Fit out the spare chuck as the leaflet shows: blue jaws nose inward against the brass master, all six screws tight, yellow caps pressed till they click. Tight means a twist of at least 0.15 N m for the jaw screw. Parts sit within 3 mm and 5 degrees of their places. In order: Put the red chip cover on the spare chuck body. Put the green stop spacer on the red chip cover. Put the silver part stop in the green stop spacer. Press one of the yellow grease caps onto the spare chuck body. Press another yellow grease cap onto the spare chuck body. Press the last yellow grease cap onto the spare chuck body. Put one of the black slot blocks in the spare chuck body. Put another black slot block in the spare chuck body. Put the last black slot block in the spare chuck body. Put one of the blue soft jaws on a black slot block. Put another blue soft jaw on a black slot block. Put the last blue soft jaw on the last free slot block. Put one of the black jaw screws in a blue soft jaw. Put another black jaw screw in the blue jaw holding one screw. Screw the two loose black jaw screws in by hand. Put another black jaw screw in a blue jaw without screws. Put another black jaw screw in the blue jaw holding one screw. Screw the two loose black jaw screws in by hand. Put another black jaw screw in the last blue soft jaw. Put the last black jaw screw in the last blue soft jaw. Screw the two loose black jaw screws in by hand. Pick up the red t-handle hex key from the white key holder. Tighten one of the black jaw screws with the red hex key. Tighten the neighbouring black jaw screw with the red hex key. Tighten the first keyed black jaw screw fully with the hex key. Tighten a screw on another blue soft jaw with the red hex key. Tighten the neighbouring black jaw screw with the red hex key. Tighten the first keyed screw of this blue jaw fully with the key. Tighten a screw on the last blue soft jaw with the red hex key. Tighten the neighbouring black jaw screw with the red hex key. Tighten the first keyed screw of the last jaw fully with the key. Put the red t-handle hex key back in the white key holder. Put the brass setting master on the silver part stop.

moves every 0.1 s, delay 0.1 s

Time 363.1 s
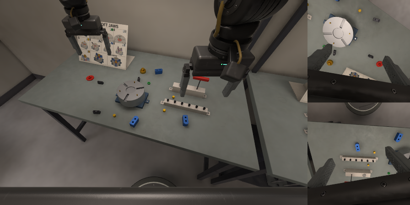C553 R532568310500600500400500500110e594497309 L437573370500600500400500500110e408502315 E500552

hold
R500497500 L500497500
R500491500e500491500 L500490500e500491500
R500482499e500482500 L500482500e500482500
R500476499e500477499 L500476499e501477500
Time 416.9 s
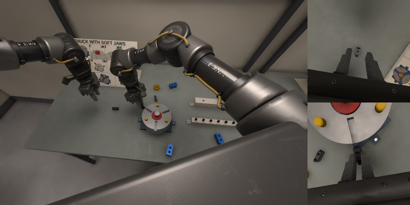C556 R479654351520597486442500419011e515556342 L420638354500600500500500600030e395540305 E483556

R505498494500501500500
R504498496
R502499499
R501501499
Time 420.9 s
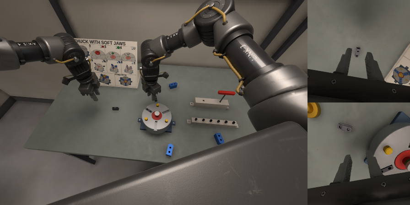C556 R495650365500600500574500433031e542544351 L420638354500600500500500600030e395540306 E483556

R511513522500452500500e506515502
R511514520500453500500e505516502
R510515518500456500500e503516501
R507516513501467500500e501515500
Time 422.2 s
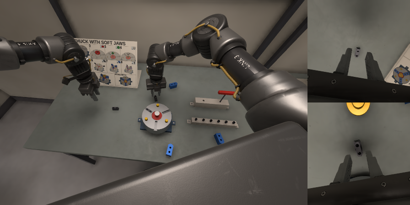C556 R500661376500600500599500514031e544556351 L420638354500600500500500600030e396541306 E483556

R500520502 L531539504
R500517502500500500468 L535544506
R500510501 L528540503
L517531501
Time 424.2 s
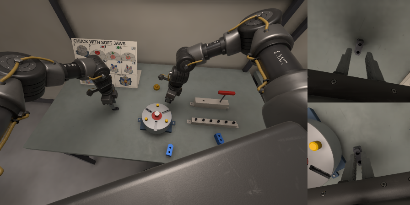C556 R522654359483599504518499598012e586549348 L436661356500600500500500600030e411559311 E483556

R517493470499457505500e531501490
R511501474498466504500e519509492
R502507482498479502500
R494509491
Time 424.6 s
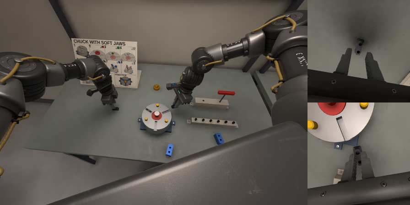C556 R528652347478597491462500592012e594551345 L436661356500600500500500600030e410559311 E483556

R494507497
hold
hold
hold
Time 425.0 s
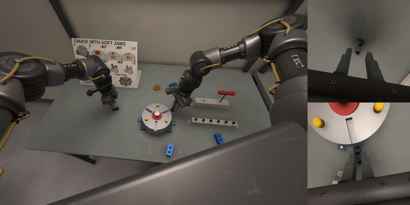C556 R526654346478597490459500591012e593552346 L436661356500600500500500600030e411559311 E483556

hold
R498499498
R496499497
R495498497
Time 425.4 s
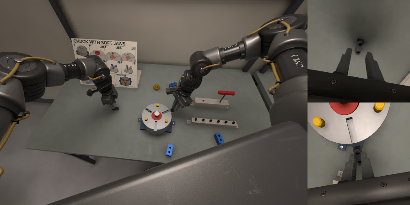C556 R526654345478597490459500591012e592552346 L436661356500600500500500600030e410559311 E483556

R496498497
hold
R499500500
R499501500
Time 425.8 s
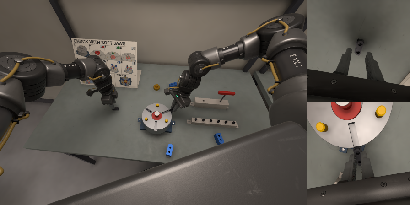C556 R525653344478597490459500591012e591552346 L436661356500600500500500600030e411559311 E483556

R499502500
R499501499502500496500
R498499499504500492500
R497498499505500490500
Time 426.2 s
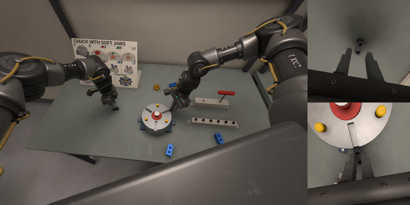C556 R524654344481598492459500591012e586551348 L436661356500600500500500600030e410559311 E483556

R496498498505500490500
R496498498505500490500
R497498499504500490500
R498499499502500494500
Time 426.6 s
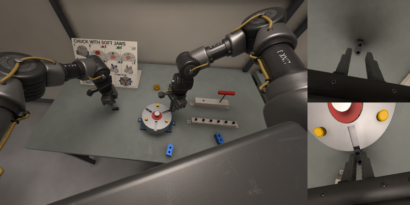C556 R523653344496600499459499591012e574549351 L436661356500600500500500600030e411559311 E483556

R499499499501500498500
hold
hold
R493500497
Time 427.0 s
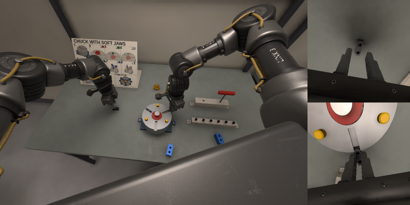C556 R523653344500600500459499591012e572548351 L436661356500600500500500600030e411559311 E483556

R486499493
R480499491
R473499488
R469499485
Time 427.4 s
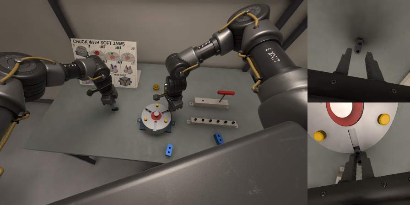C556 R520653343504600502460499591012e563548351 L435661356499600500500500600030e409559310 E483556

R465500484 L494500497
R465500483 L492500496
R492497497500500499500 L493500497 B500500500
hold
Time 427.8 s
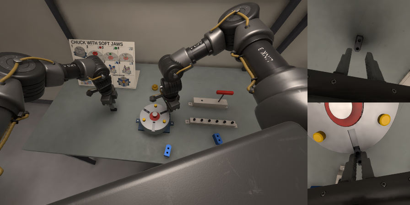C556 R516653342507600504460499591012e555548350 L433661355499600499500501600030e404559309 E483556

hold
R492498496
R493498496 L505499501
R494498496
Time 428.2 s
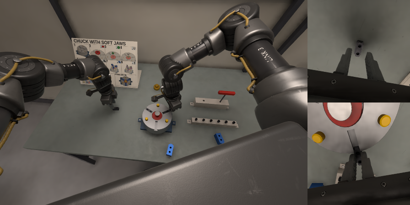C556 R522653343511599505460500592012e562548352 L436661356500600500500500600030e411559311 E483556

R494498497 L499500499
R495498498500500501500
R496498498
R497499499
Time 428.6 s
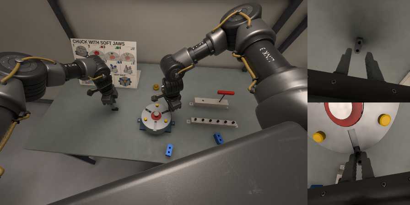C556 R522653343509599504460500591012e563548352 L436661357500600500500500600030e411559311 E483556

L500500499
R498499500
R498499500499500502500 L498500499
R499499501498499504500
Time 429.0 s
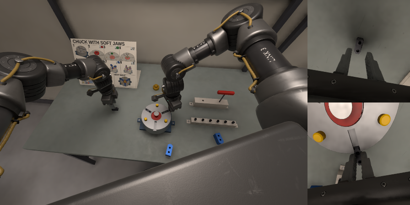C556 R521653344507600504460500591012e565548352 L436661356500600500500500600030e410559311 E483556

R499499501498499505500
R499498500
R497498499
R495498498
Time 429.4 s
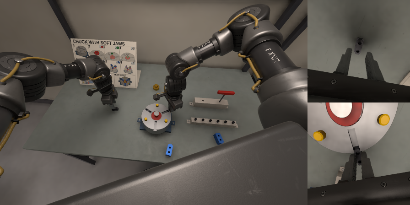C556 R521653344503600502459500591012e568549352 L436661356500600500500500600030e410559311 E483556

R493498497
hold
hold
hold
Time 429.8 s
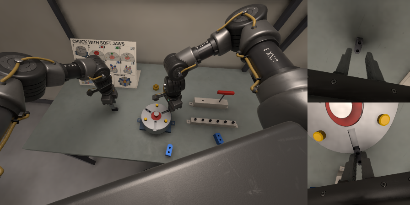C556 R521653343504600502459500591011e566548351 L436661356500600500500500600030e410559310 E483556

R498498499
R503498501
R508498503
R511497505
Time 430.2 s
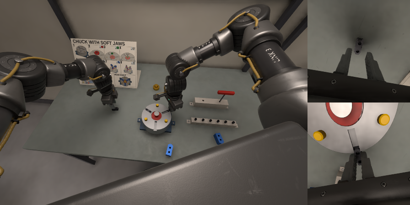C556 R523653344503600501459500591012e570549351 L436661356500600500500500600030e411559311 E483556

R509492504
R503486501
R494488496
R485492493
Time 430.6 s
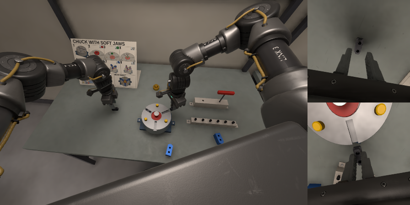C556 R523649345502600502459499591012e572546351 L436661356500600500500500600030e410559311 E483556

R480497491
R479499491
R483502492
R489503495500500500510
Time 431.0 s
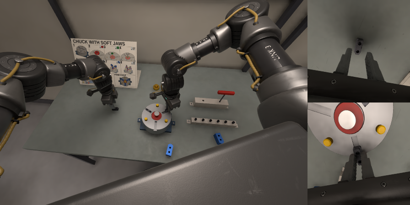C556 R516648341503600502459500591012e564546352 L436661356500600500500500600030e411559311 E483556

R495503497500500500508
hold
hold
hold
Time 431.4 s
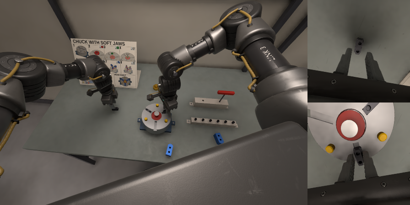C556 R514649340503600502459500591020e562547352 L436661356500600500500500600030e411559311 E483556

R501499500499500502500
R501498501498500504480
hold
R500500500
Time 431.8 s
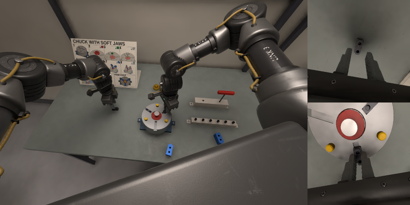C556 R515649341499600500459500591012e565547352 L436661356500600500500500600030e410559311 E483556

hold
R500499500
R506498502
R514496505e513494498
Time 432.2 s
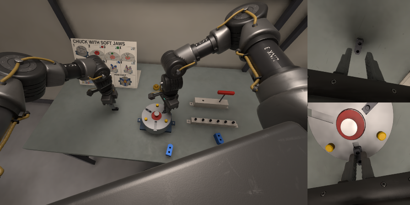C556 R516649341499600500459500591012e567547352 L436661356500600500500500600030e411559311 E483556

R520497508e520493498
R522499510500500501500
R520502509499500503500
R516507507497500506500
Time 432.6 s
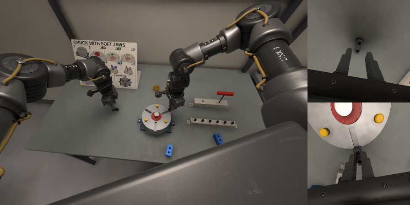C556 R524650345497600499459500591012e577547350 L436663356500600500500500600030e411560311 E483556

R509509505495500510500
R504512502494500513500
R500511499495500512500
R496507498496500510500
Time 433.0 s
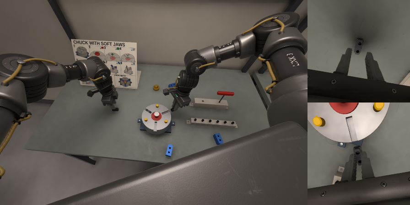C556 R526654346482598492459500591012e590553346 L436663356500600500500500600030e411560311 E483556

R496503498
hold
hold
hold
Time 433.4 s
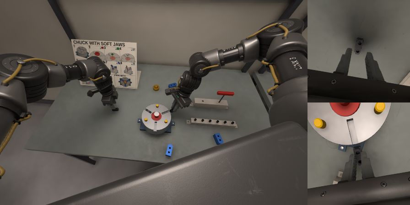C556 R526655345477597490459500591012e593555345 L436663356500600500500500600030e411560311 E483556

R497498498
R494497497
R495497498
R498499499
